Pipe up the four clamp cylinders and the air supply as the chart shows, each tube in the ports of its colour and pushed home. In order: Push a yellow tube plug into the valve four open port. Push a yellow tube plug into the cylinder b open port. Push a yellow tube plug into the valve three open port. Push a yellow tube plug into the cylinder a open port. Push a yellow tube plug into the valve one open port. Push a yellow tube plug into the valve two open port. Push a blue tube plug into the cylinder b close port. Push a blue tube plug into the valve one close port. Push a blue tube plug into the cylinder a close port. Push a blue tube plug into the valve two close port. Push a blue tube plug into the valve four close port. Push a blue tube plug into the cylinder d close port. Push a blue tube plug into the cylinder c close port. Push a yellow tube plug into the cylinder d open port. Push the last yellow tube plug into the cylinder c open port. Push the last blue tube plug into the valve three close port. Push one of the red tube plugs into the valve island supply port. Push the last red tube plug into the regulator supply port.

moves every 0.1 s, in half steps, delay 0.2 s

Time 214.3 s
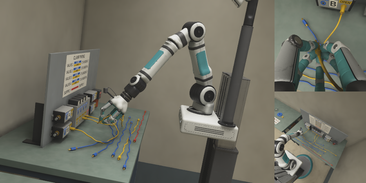C511 R471610595439578488560556557006t500479643i510496644m504504642r495504642l490496644e572485631

R482496511500524515500
R473498516498530521500
R462500521494538533500i463513461l536513464
R456504520488540541500
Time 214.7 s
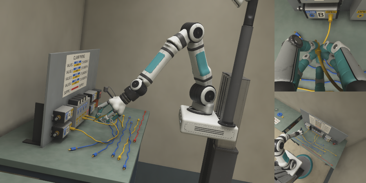C511 R465609599427568501562566544006t500479643i510496644m504504642r495504642l490496644e569486627

R451508519483536544500
R448510521477530546500
R443514520475526546500
R445516517480518534500t500520488i463513460
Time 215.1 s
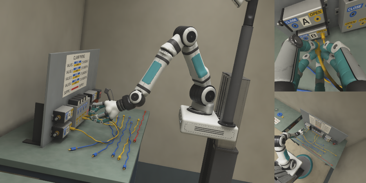C511 R453610603411543514545587519006t500479643i510496644m504504642r495504642l490496644e558495620

R450516514489512520500
R470508510496506509500t500524484i464512465
R491502505
hold
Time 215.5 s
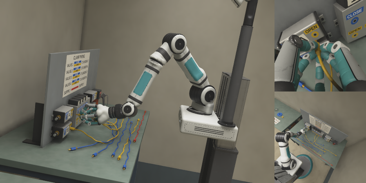C511 R444613605407532518534594509006t500479643i510496644m504504642r495504642l490496644e547504616

hold
hold
R491498505499500502500
R481496507
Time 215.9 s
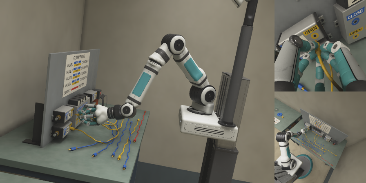C511 R444613605407532518534594509006t500479643i510497644m504504642r495504642l490496644e547504616

R481496507
R489496505
R495498504
R496500501
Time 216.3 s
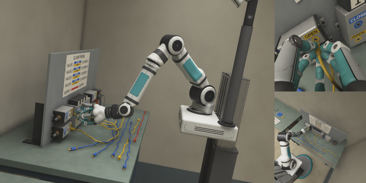C511 R440613606407531518533594509006t500479643i510497644m504504642r495504642l490496644e546505617

R496500501
R494498502
hold
hold
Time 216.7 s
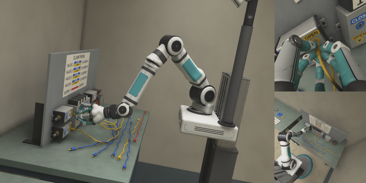C511 R439613606407531518533594509006t500479643i510497644m504504642r495504642l490496644e545506617

hold
R495496504
R491494505
R487494506
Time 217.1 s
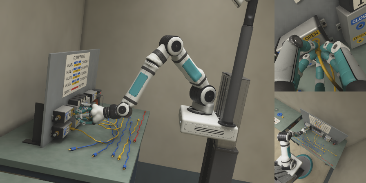C511 R438613606407531518533594509006t500479643i510497644m504504642r495505642l490496644e545506617

R487494506
R485494504
R481494505
R479494506
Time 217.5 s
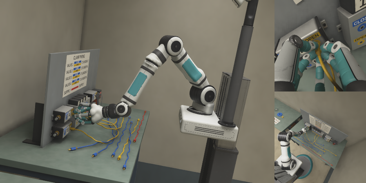C511 R437613606407531518533594509006t500480642i510497644m504504642r495505642l490497644e544507617

R477496506l537512464
hold
hold
R485494506t500522486i464511466m480473468r521473467l536511465
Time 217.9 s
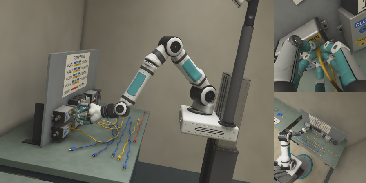C511 R436613606407531518533594509006t500480642i510497644m504505642r495505643l490497644e544507618

R487494506t500516491i474508478m486482480r515481479l526508477
R491494505t500503500i497500495m500501497r501500496l503501495
Rt500493504i514495502m511516504r490516503l485495502
R493496504t500491505i516493503m512517505r489516504l484494503
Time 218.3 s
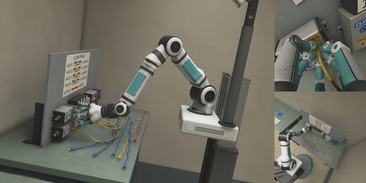C511 R436613606407531518533594509008t500480642i511498644m504506642r494507643l489498644e544507618

Rt500490504l486494503
Rt500488505
Rt500487505i503499501l497499501
Rt500487505
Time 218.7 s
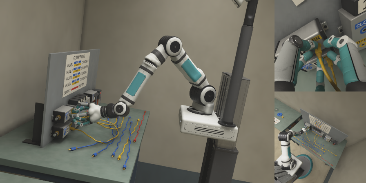C511 R435613607407531518533594509035t500478644i526491646m516522647r484522646l473491646e543507618

R501492504t500486506
R507488502t500485506
R515488500t500485505
R522486498
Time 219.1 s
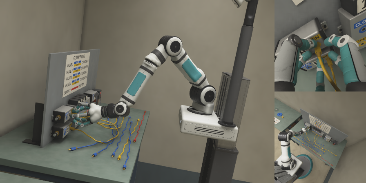C511 R436612607407531518533594509039t500473646i527491647m516523647r484522646l473491647e544506618

R530480496
R536470494t500504499
R535454492t500509497
R535444491t500509497
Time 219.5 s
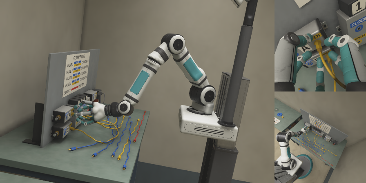C511 R442608605407531518533594509047t500462650i527491647m516523647r484522646l473491647e549502618

R544444488501498498500t500506498
R560450484503492495500
R576464473502476483500
R586480460502460470500
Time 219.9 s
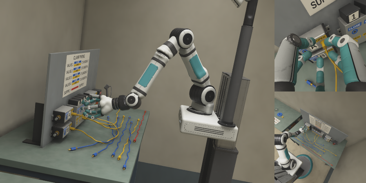C511 R454596601407534514535593512040t500472647i527491647m516523647r484522646l473491647e561493620

R588490449506448463500
R586500441510442460500
R580508437515438456500
R578516435523434454500
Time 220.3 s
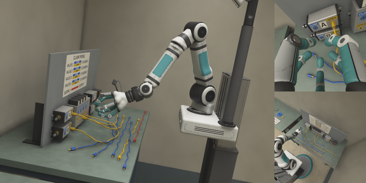C511 R470596590417554487549582530040t500472647i527491647m516523647r484522646l473491647e578482630

R573524434529434455500
R568532438534434456500
R560542438539434454500
R555556442546436454500
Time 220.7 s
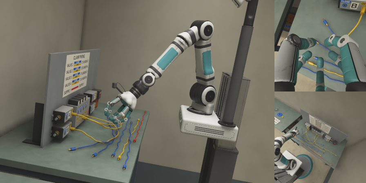C511 R487602576451581468548555568040t500472647i527491647m516523647r484522646l473491647e582481632

R545572451547440458500
R533582460544448463500
R520576476531466471500
R510562491520484482500
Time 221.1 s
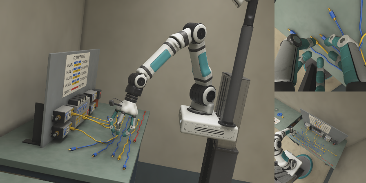C511 R498620564493599489520512597040t500472647i527491647m516523647r484522646l473491647e568489619

R504534499508494492500
R502510501
hold
hold
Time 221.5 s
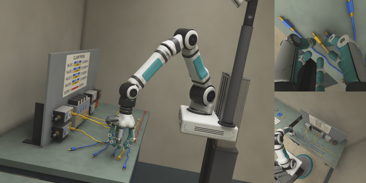C511 R499626564499600495516505599040t500472647i527491647m516523647r484522646l473491647e561496613

Rt500493500i497501500m498497500r502497500l504501500
hold
Rt500495500i497501500
R502498501r501499500
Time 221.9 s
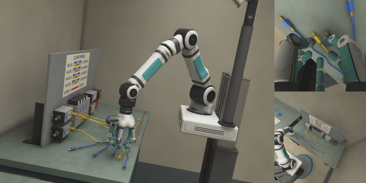C511 R499626564499600495516505599041t500466647i525492647m515521647r485520646l476492647e561496613

hold
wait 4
R505520505
R510542506500498500500
R508548506
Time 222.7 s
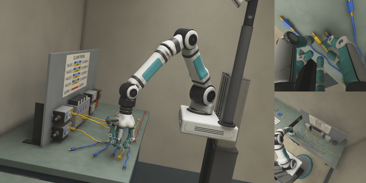C511 R499628564499600495516505599040t500466647i523492647m514520647r486520646l477492647e560496612

R505538503
R505528503
R502518501
R502512501
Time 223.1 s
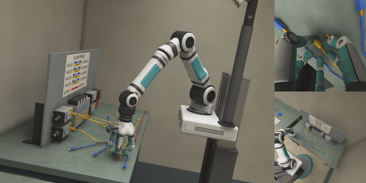C511 R500637565499600495515505599040t500466647i523492647m514520647r486520646l477492647e557500610

R502510501
Ri500501500
hold
hold
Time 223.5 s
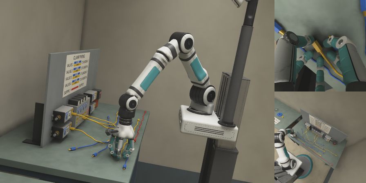C511 R500639564499600495515506599040t500466646i523493647m514520647r486520646l477492647e556501609

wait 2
Ri496501500m498497500r502497500l504501500
Rt500499501
Ri496501500m498497500r503497500l504501500
Ri496501500m498497500r503497500l504501500
Rm498497500r502497500
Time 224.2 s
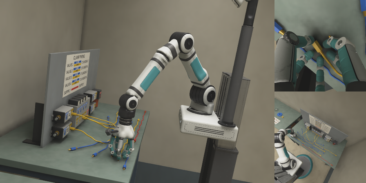C511 R500639564499600494515506599036t500466647i520494647m513517647r487517647l480493647e556501609

Rm498497500r502496500
Rm498497500r502496500
Rm498496500r502497500
Rt500498500m498497500
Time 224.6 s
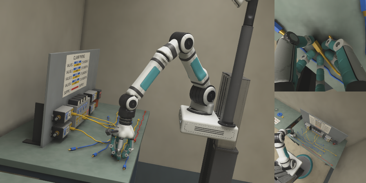C511 R500639564499600494515506599030t500466647i517494647m510514647r490514647l483494647e556501609

hold
Rt500499500
Rt500500499
R502500501500500500500t500501500i498501499m498498499r501499499l502501499
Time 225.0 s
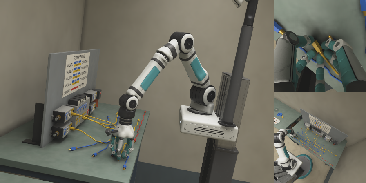C511 R500639565499600495515505599028t500465646i517494647m509512647r491512647l483494647e556501609

R503500503488500501500t500504501i495502500m496495500r503496500l506502500
R504498507472500504500
R503494510464500506500t500505500i495501500m499499499r502498500l505502500
R503494510467500507500i495501498m496495497r504496498l505502498
R502494508469500506500t500509496i488504493m491489492r509490493l513504492
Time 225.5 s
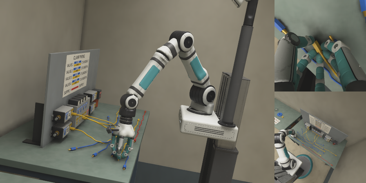C511 R500639565497597478515522596023t500468647i514495648m508510648r492510648l486495648e556498614

R504496507470500504500t500512495i482506489m487483489r512485489l519506488
R502494506470500504500t500512495i481506488m488484488r511485488l520507487
R502492506468498505500
R502492508464498506500
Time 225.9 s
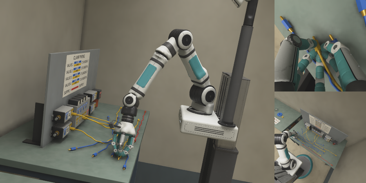C511 R500638565494590457514543589008t500476644i511497646m504503645r495504645l489496646e555497619

R502492508466500505500
R499492504479502506500
hold
R502498501498500501500
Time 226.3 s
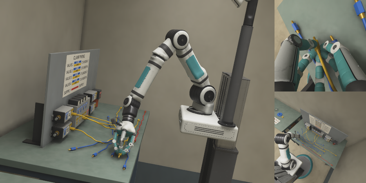C511 R500636566490578439512562577009t500476644i511496646m504503645r494504645l489495646e552498623

hold
R502496501496498501500t500511495i478508484m487484485r513485486l522509484
R503488503484498502500t500521488i466512470m480475471r521475472l534513470
R504480507474500503500t500526483i460514460m476470461r524470462l540515460
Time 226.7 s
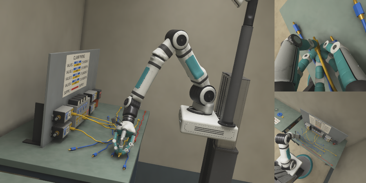C511 R500636566490577437511563577008t500476644i511496646m504503645r494504645l489495646e551498623

R502476508478500502500i460513459m476470460r524470461l540515459
R501474504486500502500t500526483m476469461r525470461
R502476501
R504482501
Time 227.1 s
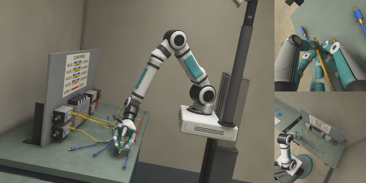C511 R500631567489567426510574566006t500478644i510496646m504502644r495503644l490495646e550498627

R502490501i460514459
hold
hold
hold
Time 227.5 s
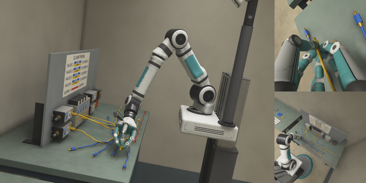C511 R500629566489567426510574566006t500478644i510496646m504502644r495503644l490495646e551497627

R502496501
R502494501
R500476508499502502500
R498454517502506506500
R490440540513518503500
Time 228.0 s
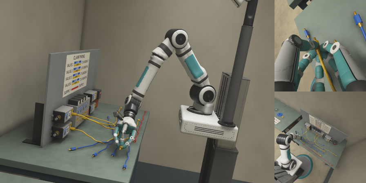C511 R500627567488566426510575566006t500478644i510496646m504502644r495503644l490495646e553496628

R480438564527532499500
R472448578534544497500
R468464581534550497500
R468480571528548503500
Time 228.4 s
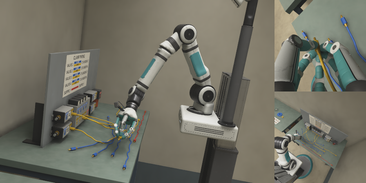C511 R497617577477575438521566572006t500478644i510496646m504502644r495503644l490495646e569485634

R471490560522542506500
R474494557521540507500
R469496562520548511500i461512461m476470460
R465500568517552516500
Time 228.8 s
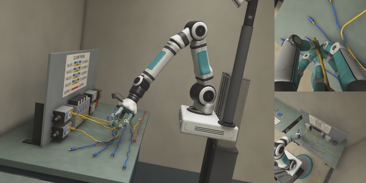C511 R489613592459584465545552572006t500478644i510497645m504502644r495503644l490495646e577482635

R470506558511544516500i461513460
R478508541506532515500
R482506532504524515500
R481506530502522514500
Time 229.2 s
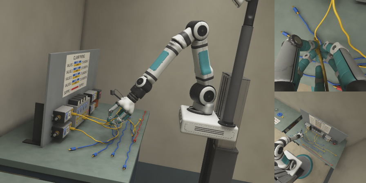C511 R481614606441580491562552558006t500478644i509497645m504502644r495503644l490495646e577482634

R478508535500526516500
R468514548496532524500
R456522558490538532500
R443530563483540538500
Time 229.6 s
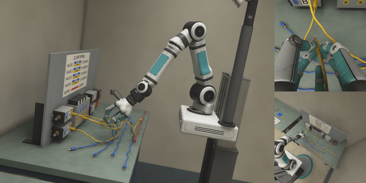C511 R475615614430572503565561545006t500478644i510496646m503502644r495503644l490495646e571485632

R434540564476538540500
R429552559473532538500
R428558549474524534500
R439554533483514521500
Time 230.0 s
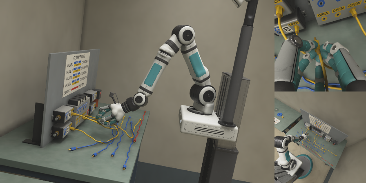C511 R460624627416552514554583516006t500478644i510497645m504502644r495503644l490495646e551497629

R454544521494508510500
R474524511r525470461
hold
hold
